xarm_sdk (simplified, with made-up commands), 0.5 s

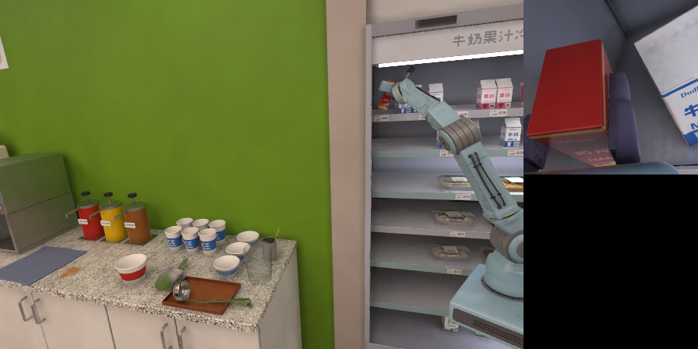R 595 -210 739, 62 -78 7, -73 -61 -31, 39. Base. Camera -117 1254 777, 73 -64 -25, -67 -74 -8
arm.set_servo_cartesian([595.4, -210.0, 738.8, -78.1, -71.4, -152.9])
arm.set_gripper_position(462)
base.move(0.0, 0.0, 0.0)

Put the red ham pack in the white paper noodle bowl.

arm.set_servo_cartesian([609.6, -221.1, 743.7, -44.1, -86.1, -186.0])
arm.set_gripper_position(418)
